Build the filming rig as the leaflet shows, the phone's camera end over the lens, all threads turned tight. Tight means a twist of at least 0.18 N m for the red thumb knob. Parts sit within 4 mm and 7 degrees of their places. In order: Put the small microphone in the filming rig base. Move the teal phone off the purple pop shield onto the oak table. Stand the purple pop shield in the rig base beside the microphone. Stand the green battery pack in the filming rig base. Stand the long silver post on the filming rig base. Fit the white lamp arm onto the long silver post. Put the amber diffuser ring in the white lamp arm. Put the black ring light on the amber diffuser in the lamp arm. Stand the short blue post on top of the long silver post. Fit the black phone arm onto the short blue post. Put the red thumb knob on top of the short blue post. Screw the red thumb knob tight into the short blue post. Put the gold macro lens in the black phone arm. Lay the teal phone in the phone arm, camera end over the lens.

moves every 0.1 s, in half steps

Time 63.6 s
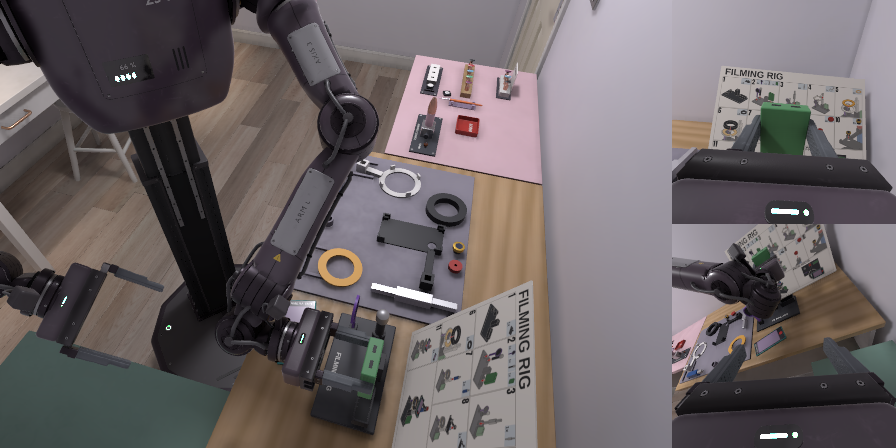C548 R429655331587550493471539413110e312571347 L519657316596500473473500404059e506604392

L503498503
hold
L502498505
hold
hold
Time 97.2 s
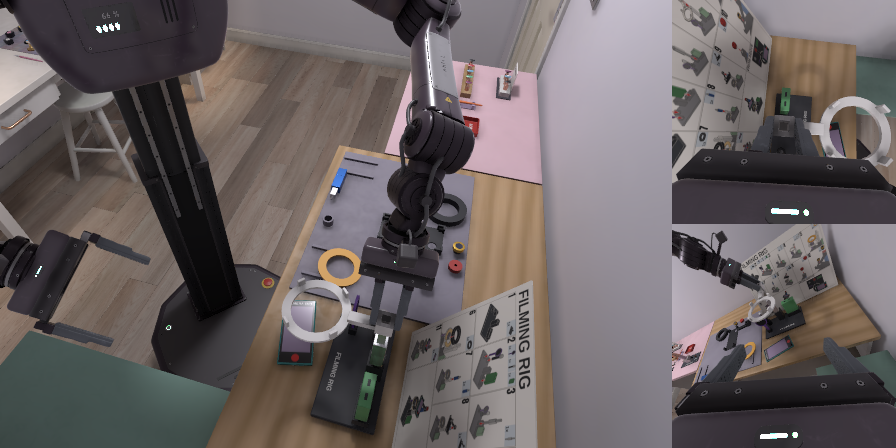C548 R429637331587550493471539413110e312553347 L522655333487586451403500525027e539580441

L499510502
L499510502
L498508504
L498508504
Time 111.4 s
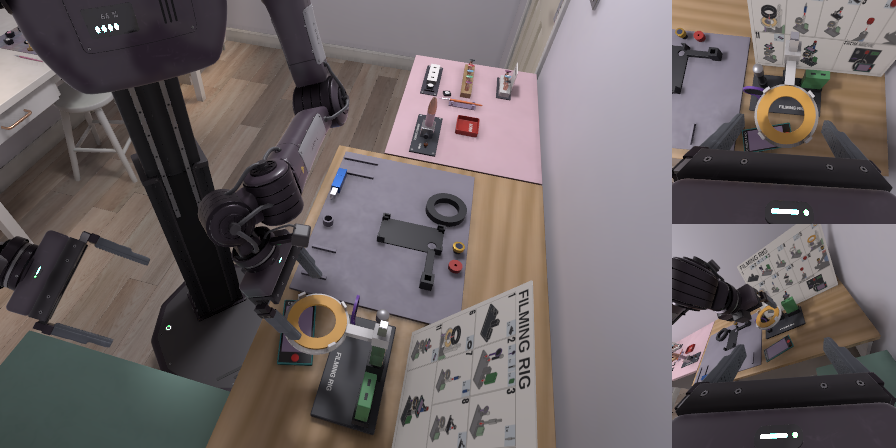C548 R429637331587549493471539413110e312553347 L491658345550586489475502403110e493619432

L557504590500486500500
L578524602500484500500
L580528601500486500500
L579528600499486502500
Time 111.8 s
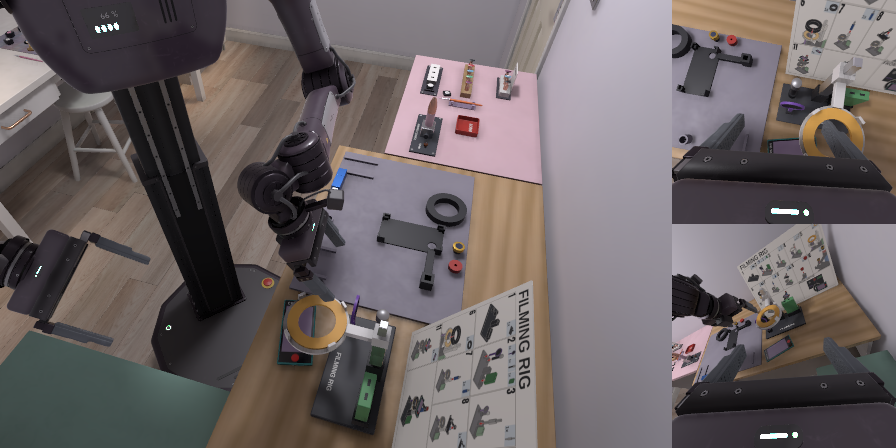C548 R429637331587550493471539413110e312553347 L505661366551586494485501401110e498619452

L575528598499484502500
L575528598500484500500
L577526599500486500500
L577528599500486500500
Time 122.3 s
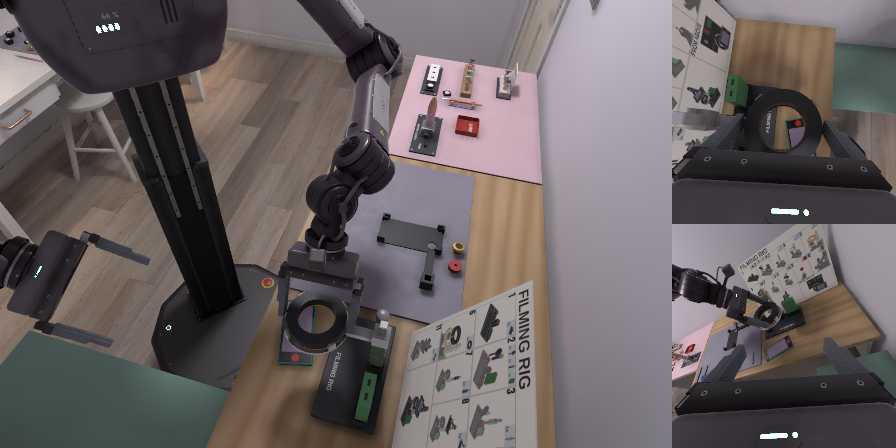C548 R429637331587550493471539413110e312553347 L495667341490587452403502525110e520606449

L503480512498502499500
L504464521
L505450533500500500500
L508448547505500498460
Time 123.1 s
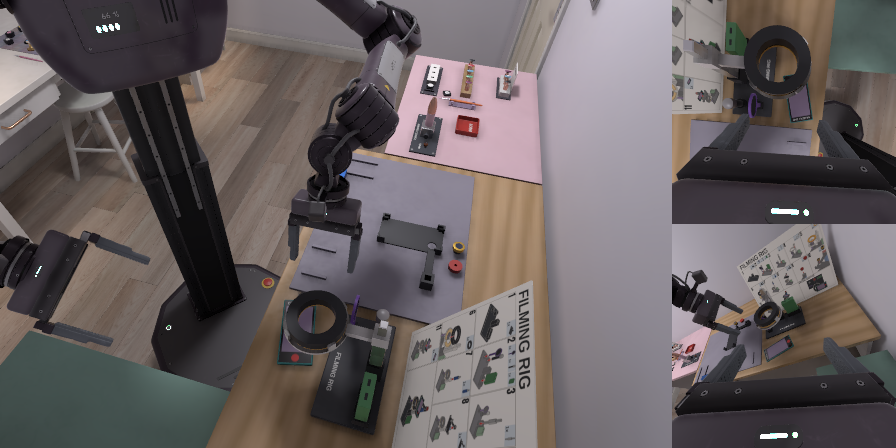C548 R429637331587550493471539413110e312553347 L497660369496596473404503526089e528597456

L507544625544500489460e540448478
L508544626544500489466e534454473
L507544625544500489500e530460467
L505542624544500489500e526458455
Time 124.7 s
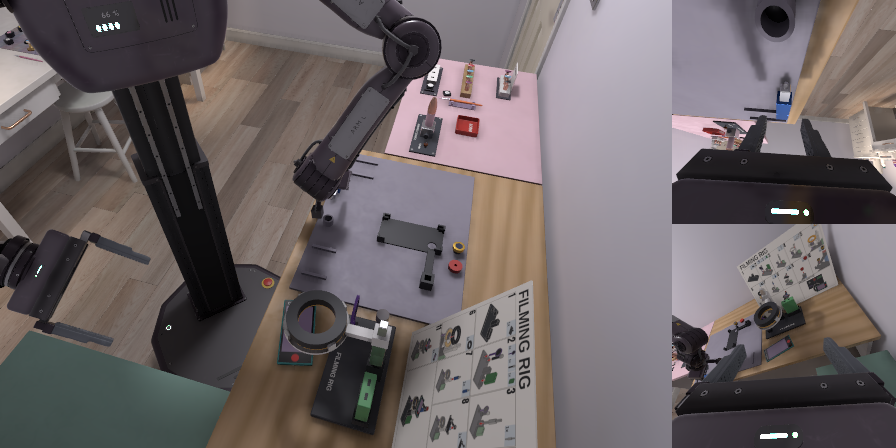C548 R429637331587550493471539413110e312553347 L502693458520571568404500527048e532587426

hold
hold
hold
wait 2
L499500502
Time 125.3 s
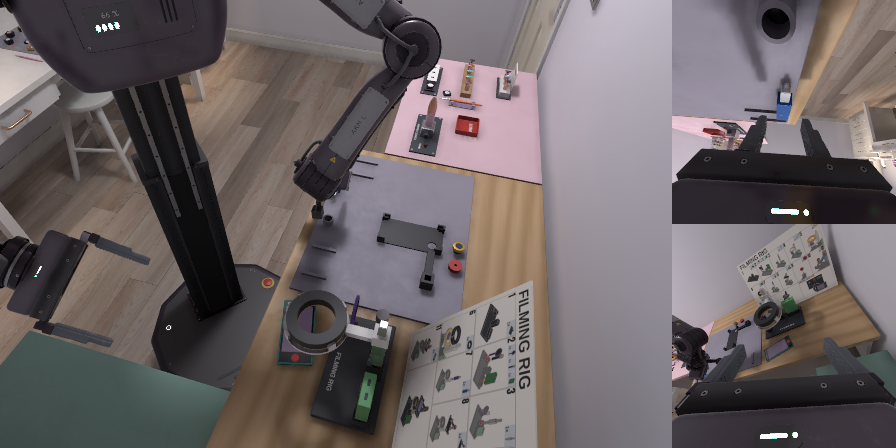C548 R429637331587550493471539413110e312553347 L503693458520571568404500527048e532587426

hold
hold
L504518517
L510536533
L512542542
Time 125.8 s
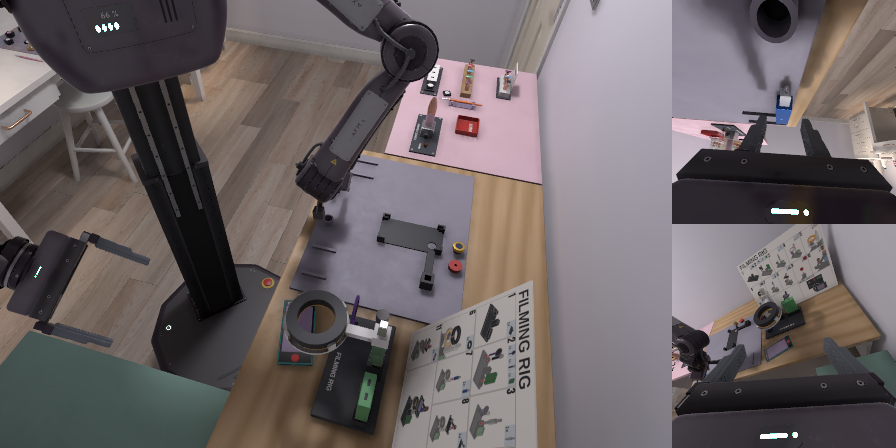C548 R429637331587550493471539413110e312553347 L503697461520570568404500527048e531589428

L511540540e493524532
L508530532e495520531
L506518520
L503510508
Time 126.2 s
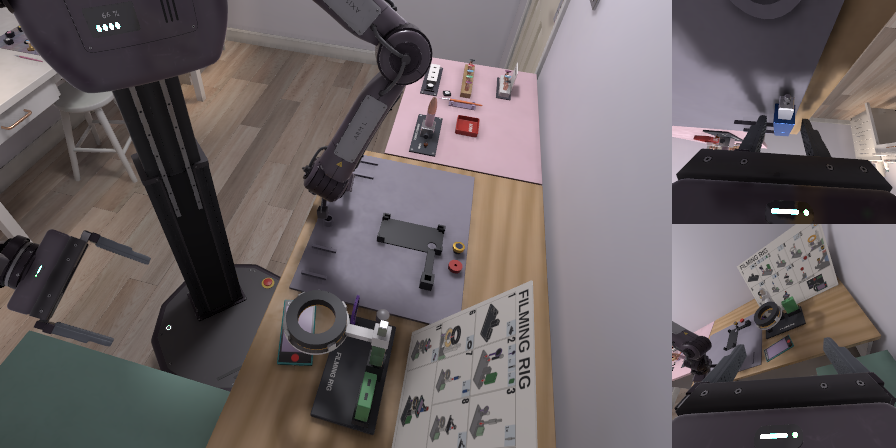C548 R429637331587550493471539413110e312553347 L505704468520571568404500527048e530593433

hold
hold
L499498502500500500462
hold
hold
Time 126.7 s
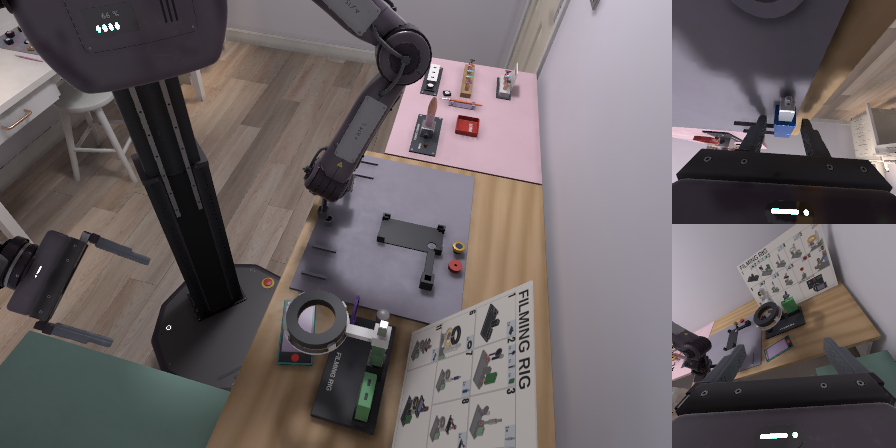C548 R429637331587550493471539413110e312553347 L506704468520571568404500527048e530593433

hold
hold
hold
hold
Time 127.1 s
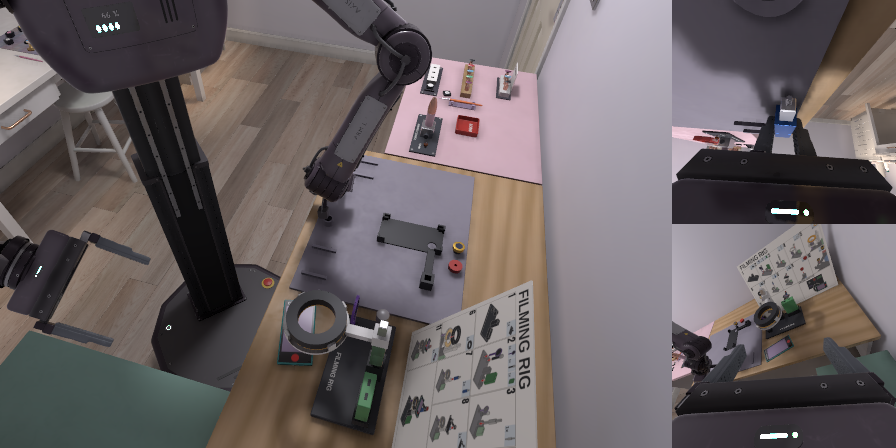C548 R429637331587550493471539413110e312553347 L506704468520571568404500527023e530593433

hold
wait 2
L499480502
L499456497498500499500
L502440481493500501500
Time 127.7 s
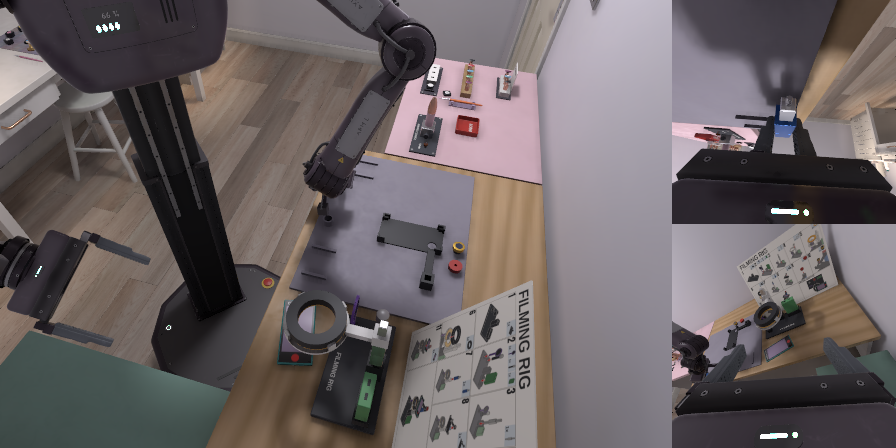C548 R429637331587550493471539413110e312553347 L505699468520571568404501527023e532590434

L504432460488500503500
L510438426475500507500
L516450393466500509500
L516456378460500511500
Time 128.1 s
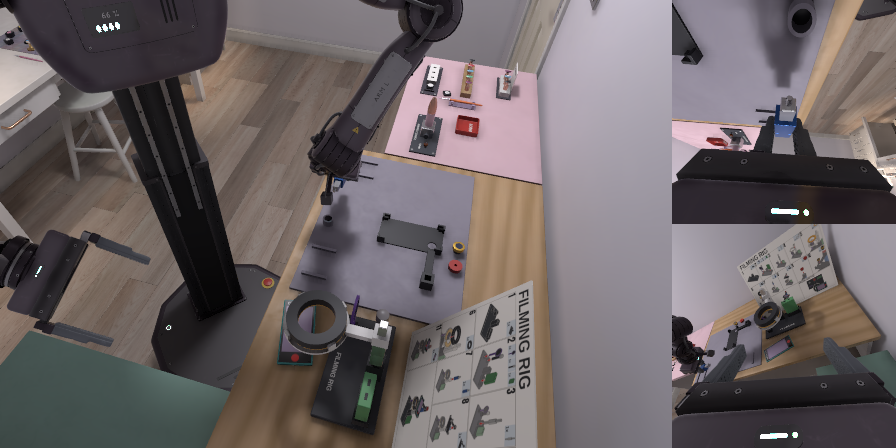C548 R429637331587550493471539413110e312553347 L508686452516583554404501527023e540576440

L515456376458500510500
L516454374458500510500
L517454376458500510500
L515452376458500510500e510454537
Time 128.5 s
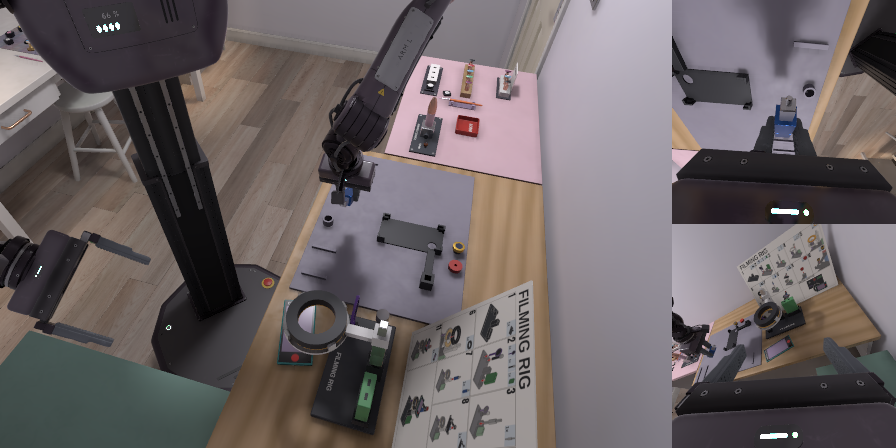C548 R429637331587550493471539413110e312553347 L511676423509596525404501527023e544564450

L516452374458500512500
L516452374458500512500
L516450374458500510500
L516448374458500510500
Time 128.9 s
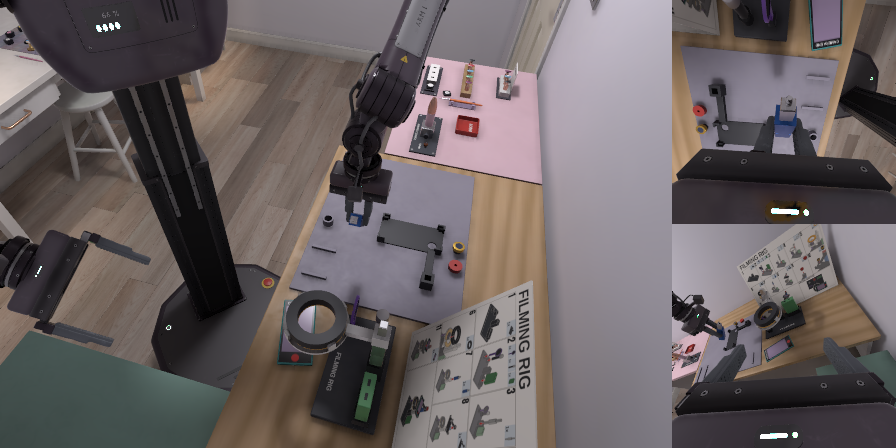C548 R429637331587550493471539413110e312553347 L515666395500600494404502527023e545557456

L515448376458500512500
L515446376458500512500
L515446376458500512500e501494492
L516446374458500512500e503496484
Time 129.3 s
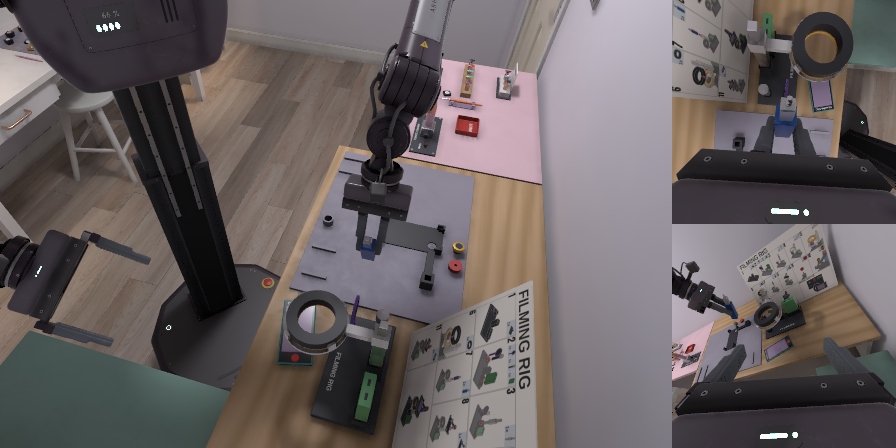C548 R429637331587550493471539413110e312553347 L518654367491593463404501526023e545556457

L515444376458500510500e502504479
L514446377458500510500e502508470
L515456386460500511500
L511488420470500509500
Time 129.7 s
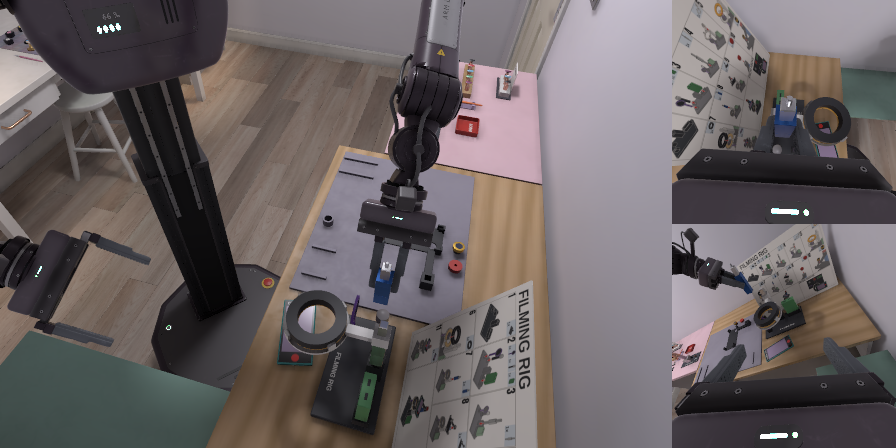C548 R429637331587550493471539413110e312553348 L522643340484576437404501526023e545557451

L505522459483498504500
L499526487493498501500
hold
hold
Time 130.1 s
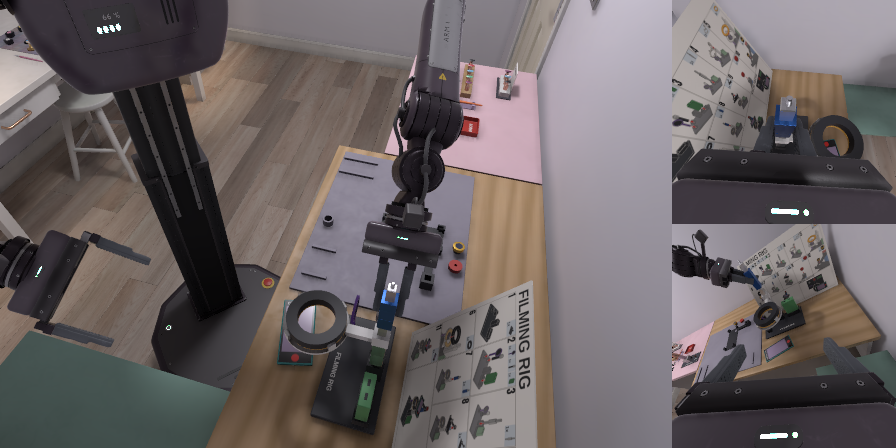C548 R429637331587550493471539413110e312553348 L522646334483571431403501526023e545560448

hold
hold
hold
hold
L500500500
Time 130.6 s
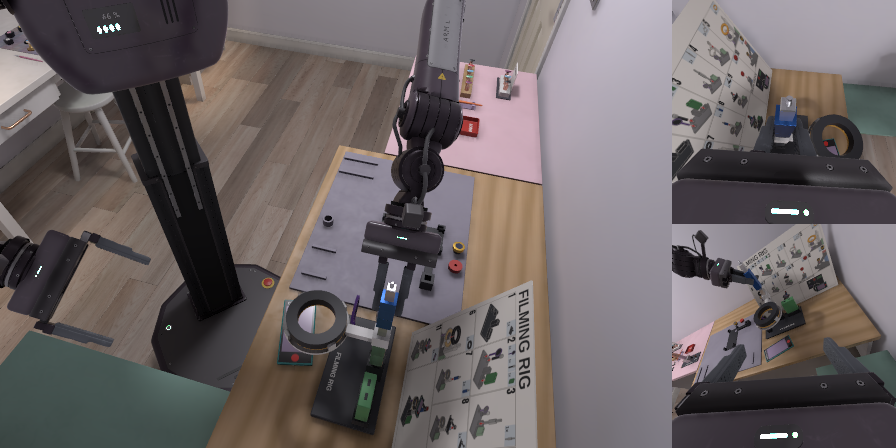C548 R429637331587550493471539413110e312553348 L522646334483571432403501526023e545560448

L500502500
L499504502
L499504502
L499504502
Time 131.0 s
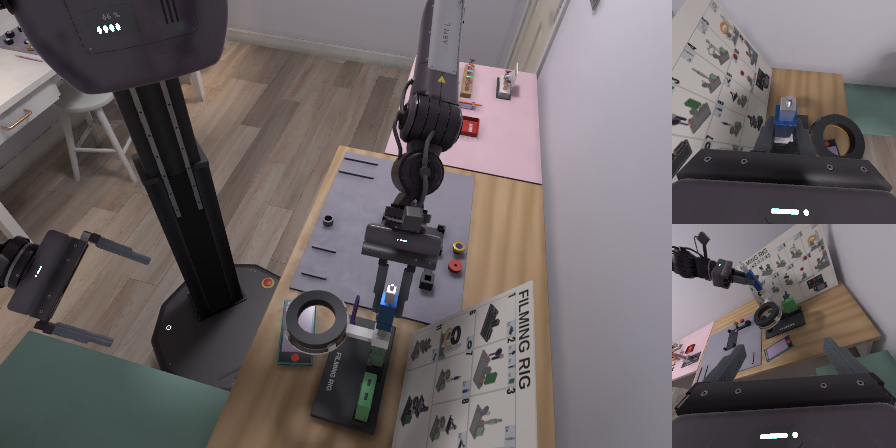C548 R429637331587550493471539413110e312553348 L522648334483571432403501526023e545561447

L499504502
L499504502
L499504502
L501508503
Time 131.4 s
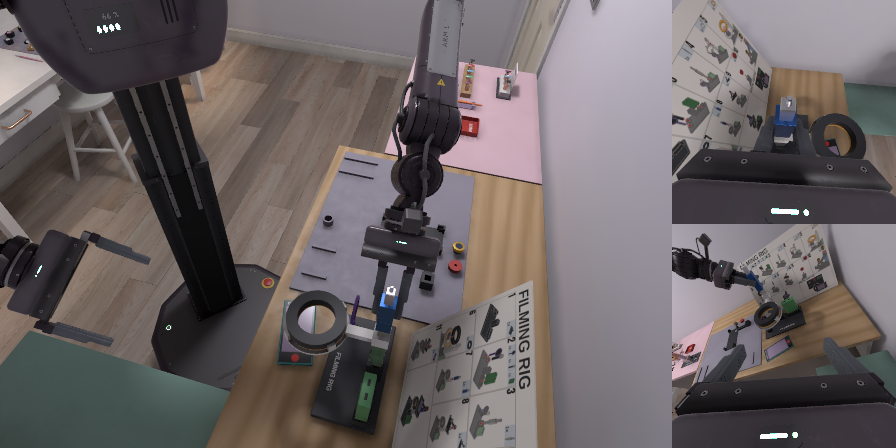C548 R429637331587550493471539413110e312553348 L522649334483571432403501526023e545562447

L499508502
L499508502
L499508502
L501508503
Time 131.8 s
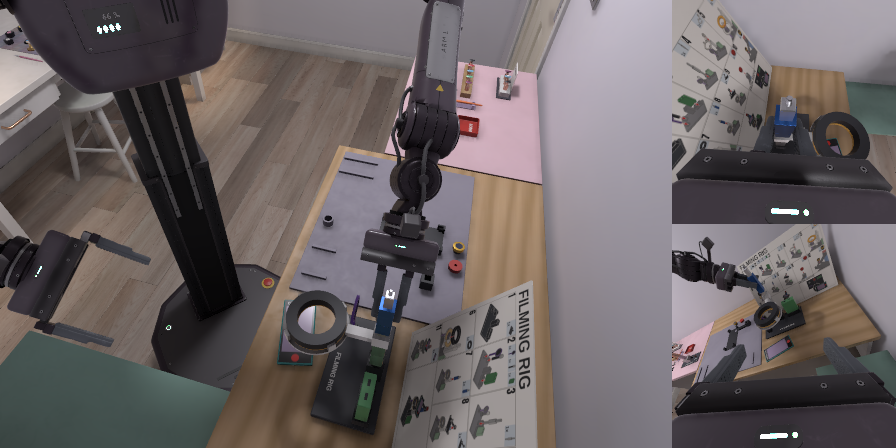C548 R429637331587550493471539413110e312553348 L522651334483571432403501526023e544563446

L501510503
L499510502
L499508502
L499508502
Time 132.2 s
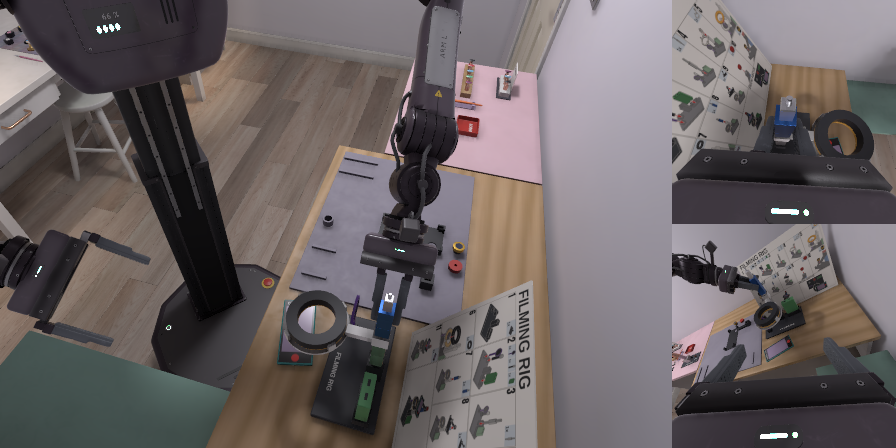C548 R429637331587550493471539413110e312553348 L522653334483571432403501526023e544564445

L499508502
L499504502
hold
L501502503
hold
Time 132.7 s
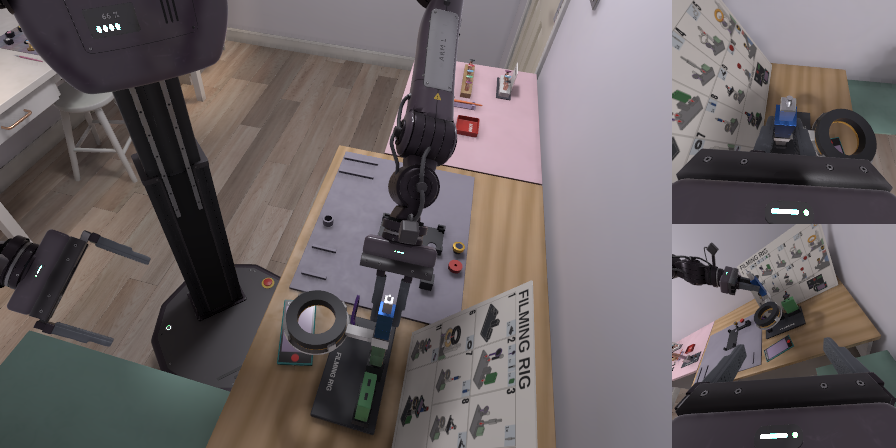C548 R429637331587550493471539413110e312553348 L522655334483571431403501526023e544564445

L499498502
hold
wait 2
L499498502500500500514
hold
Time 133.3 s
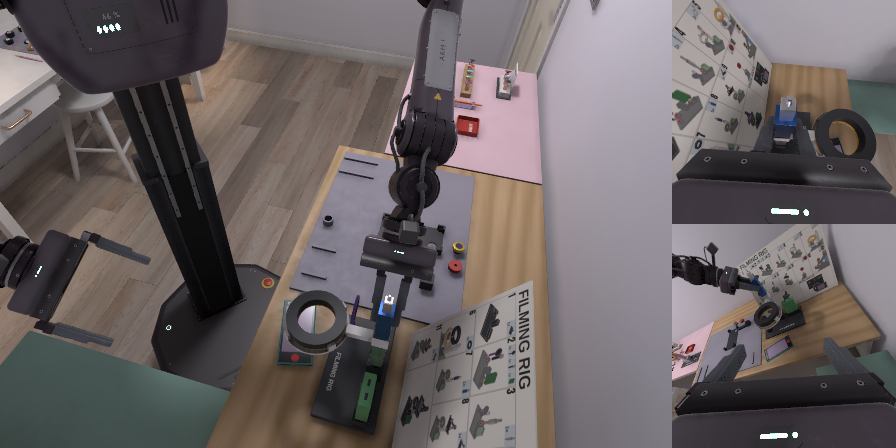C548 R429637331587550493471539413110e312553348 L522655334483571432403501526023e544564445

hold
hold
hold
L503488514
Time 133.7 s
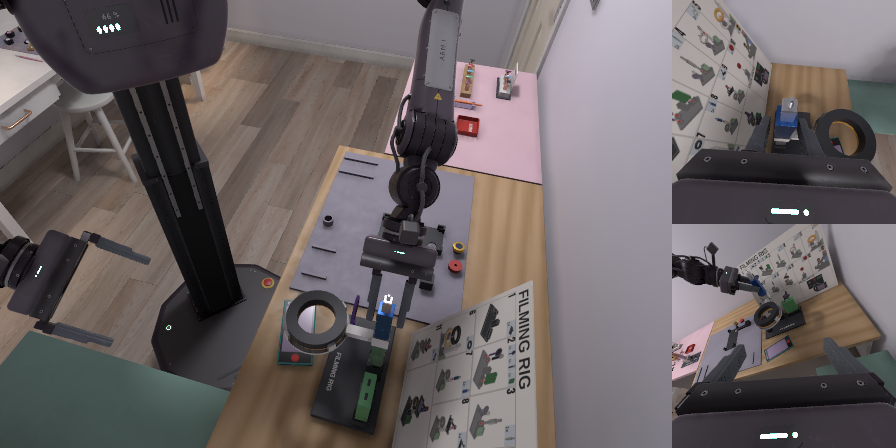C548 R429637331587550493471539413110e312553348 L522654334483571432403501526037e544564445

L505472528
L511460544
L517458560500500500515
L532488577505500498500
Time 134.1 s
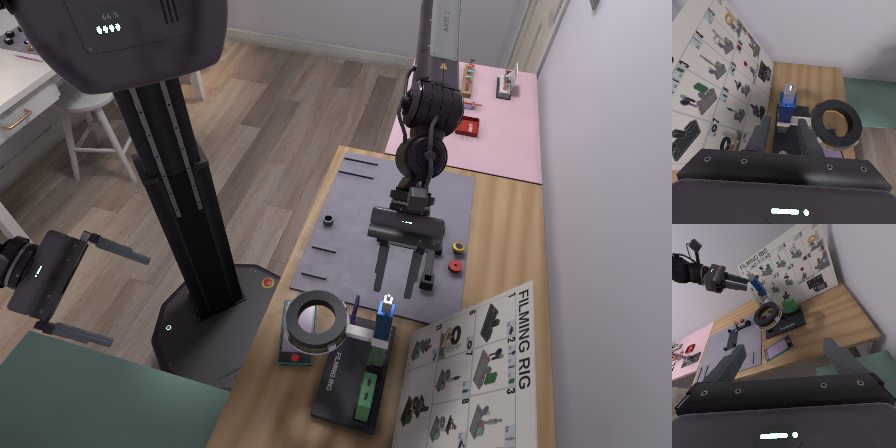C548 R429637331587550493471539413110e312553348 L526647344483571432403502525037e544559456

L548532591510500498500
L555560594512500498500
L558570593514500497500
L556572592514500497500
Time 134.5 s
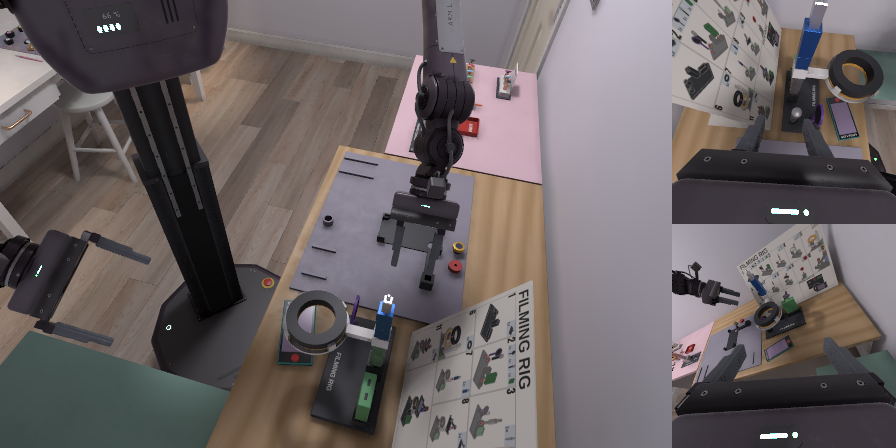C548 R429637331587550493471539413110e312553348 L538660365485578439403501525052e543558466

L557572590512500497500
L556572592512500497500
L556570592512500497500
L552572586512500497500
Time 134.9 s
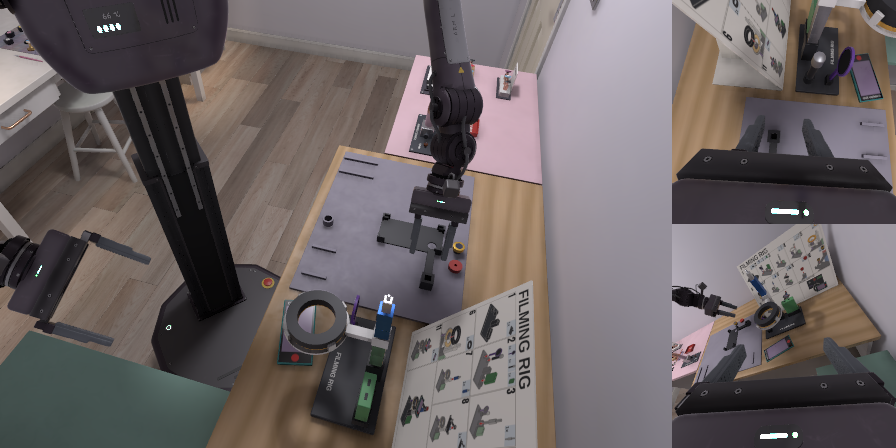C548 R429637331587550493471539413110e312553348 L551676385487584447403501525052e542560469

L549578578512500497500e505518474
L533570545510500498500e505528463
L512556507e502532460
L498536495
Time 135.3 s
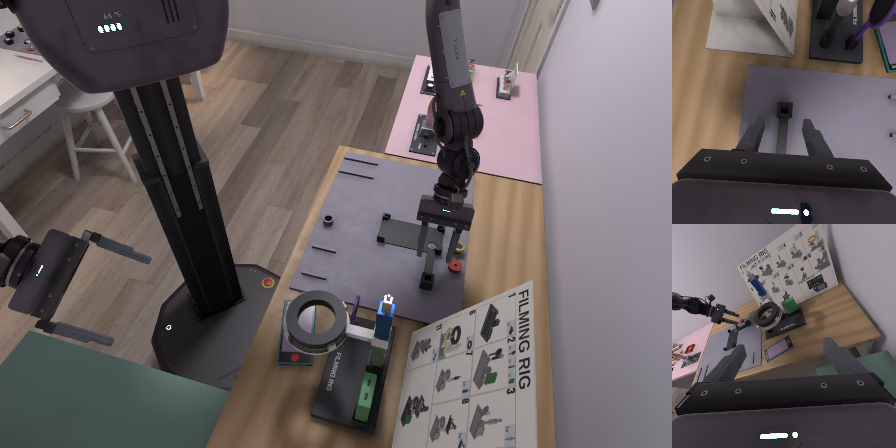C548 R429637331587550493471539413110e312553348 L557691392487587452403500526052e542565462

hold
hold
hold
hold
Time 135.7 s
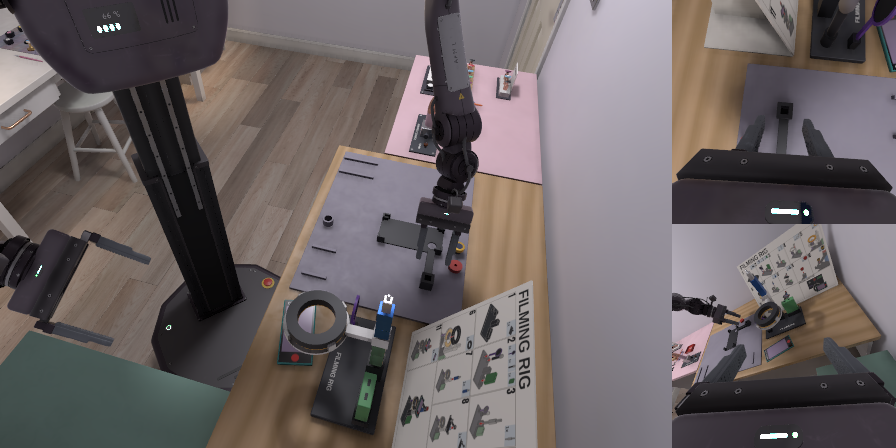C548 R429637331587550493471539413110e312553348 L557691392488587451403500526052e542566461

hold
hold
L498498499
hold
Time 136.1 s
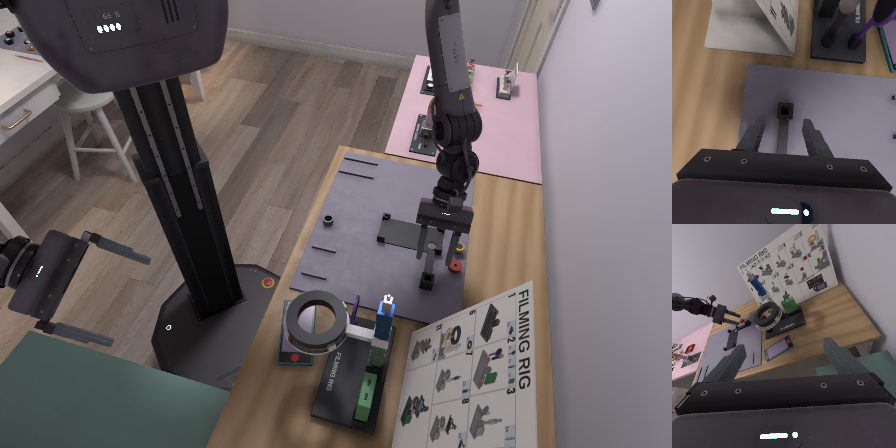C548 R429637331587550493471539413110e312553347 L557691392488587452403500526052e542566461

hold
L499498502
hold
L497506497
L493526486
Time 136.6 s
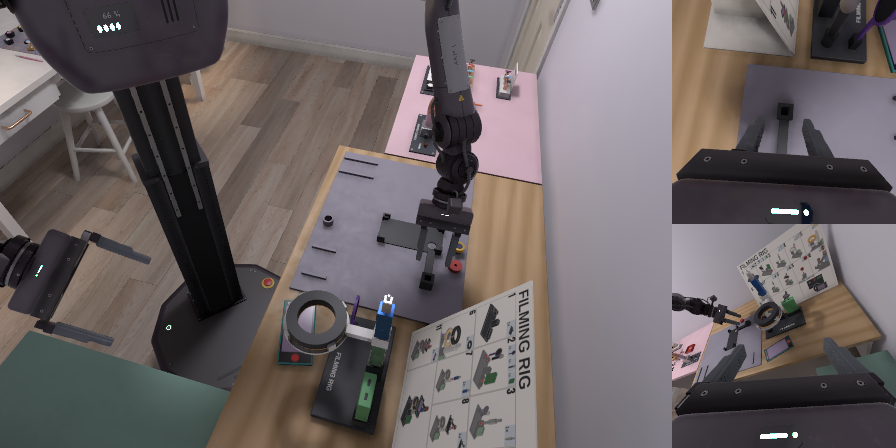C548 R429637331587550493471539413110e312553347 L557692391488587451403500525052e542567461

L491544476
L490550472
L491544474
L492532483
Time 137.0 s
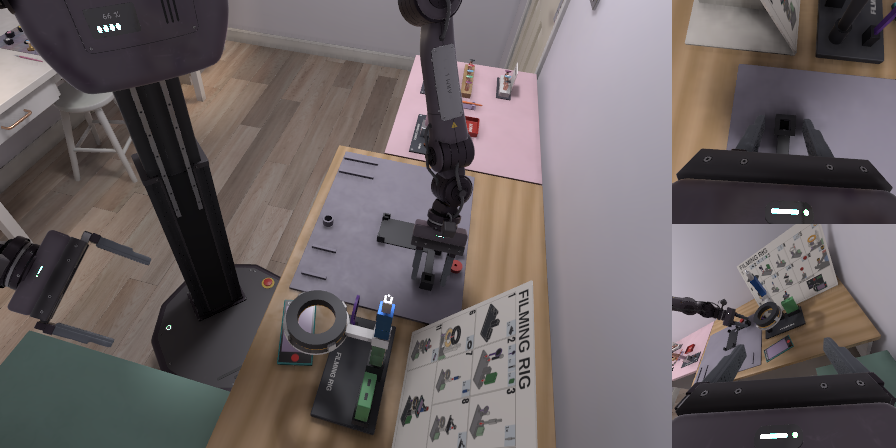C548 R429637331587550493471539413110e312553347 L555703385487587452403500526052e541575452

L494516493
L498504499
hold
hold
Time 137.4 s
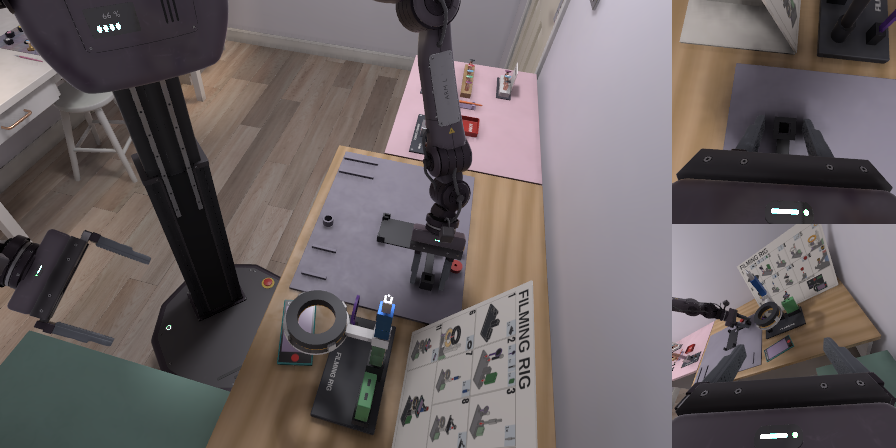C548 R429637331587550493471539413110e312553348 L555704384488587451403500526052e540578450

L497498501500500500461
hold
hold
L499498502
hold
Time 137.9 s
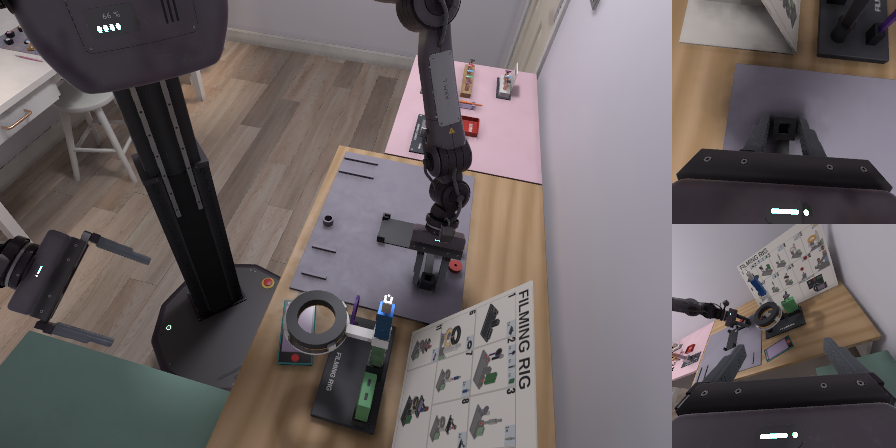C548 R429637331587550493471539413110e312553347 L555704384488587452403500526033e540578450

hold
hold
hold
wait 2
L499480502
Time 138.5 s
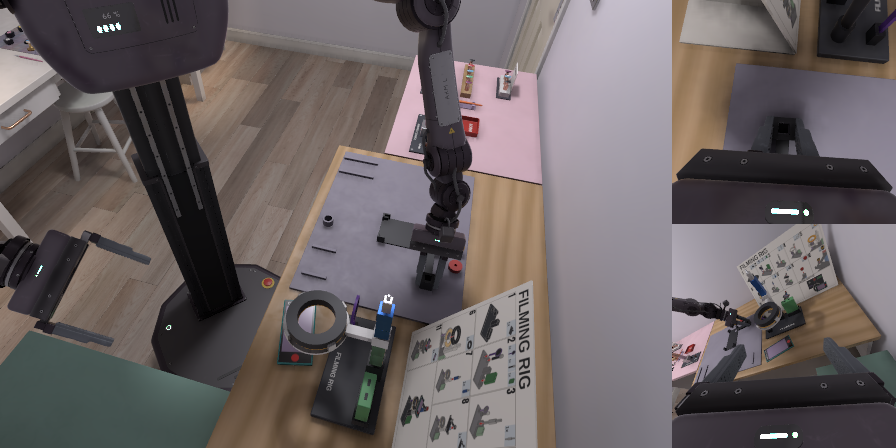C548 R429637331587550493471539413110e312553347 L555704384487587451403500526028e540578450

L498456499
L497438497502496501500
L491424490504490502500
L482410472506476501500
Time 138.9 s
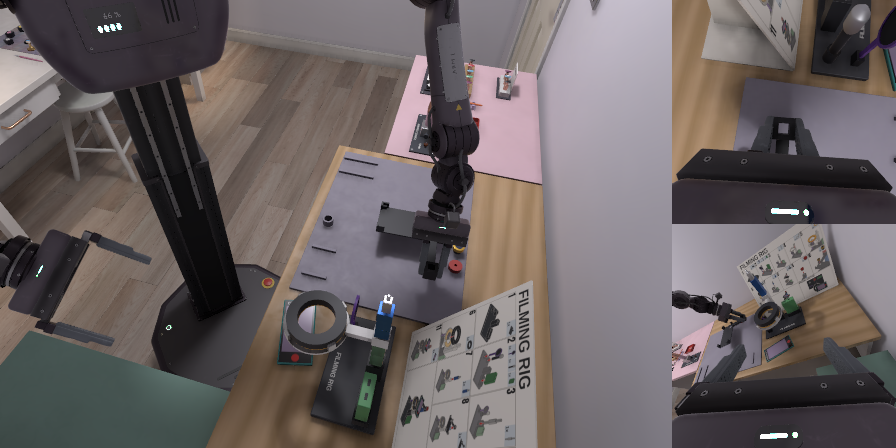C548 R429637331587550493471539413110e312553348 L554690382490587452402500519028e542569457

L473402458510462502500
L466400448512456503500
L464400443513452501500
L464404443511450500500
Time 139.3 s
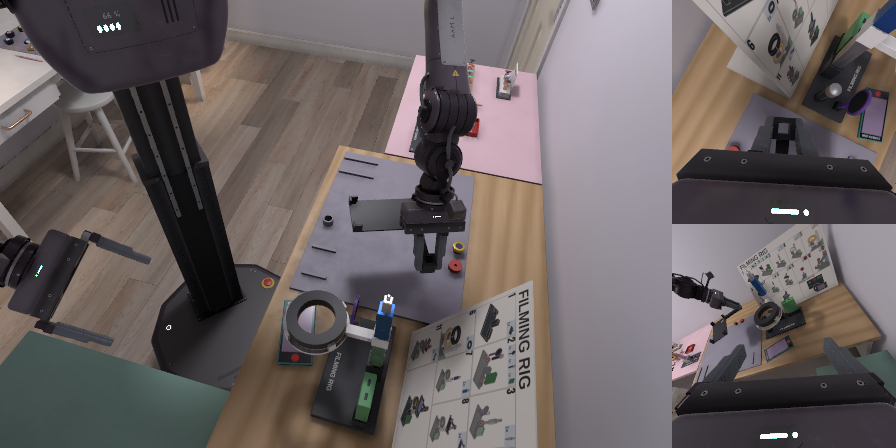C548 R429637331587550493471539413110e312553347 L547668371505591458401499485028e543561461

L463406440507448499500e509482458
L461406439505446498500
L460408437505444498500
L457412433503440497500
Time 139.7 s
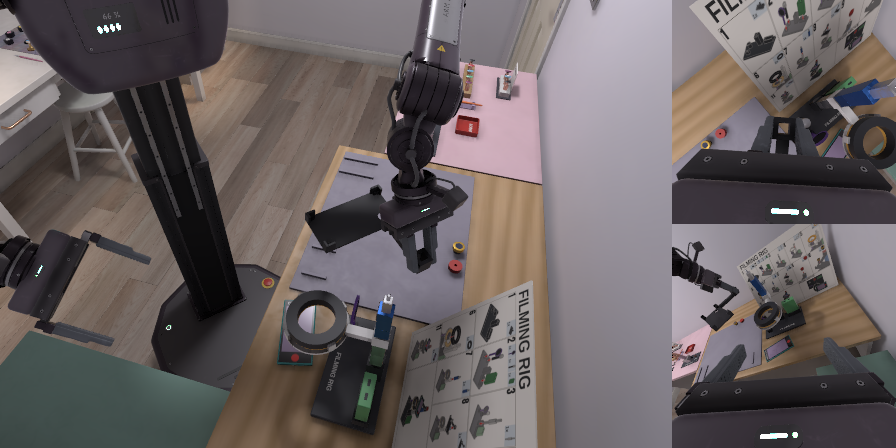C548 R429637331587550493471539413110e312553348 L539648357523592467416501445028e545558450

L456414431500438496500
L454420430497438492500e477478353
L452428431495438491500e460452341
L451438433493438491500e435432339
